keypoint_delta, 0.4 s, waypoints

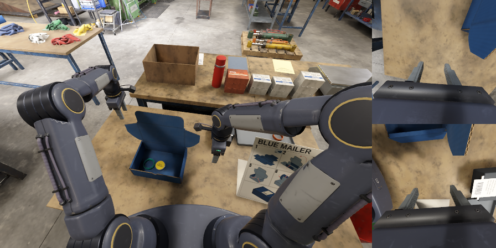R 127 576 324, 0 100 0, 18 0 98, 77. L -326 557 541, 0 100 0, 0 0 -100, 50. Base. Head 0 50. Camera 738, 0 77 64, 100 0 0

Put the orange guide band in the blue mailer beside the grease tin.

R577495583500499499500500499 L499500500501500500501500500 B500500500
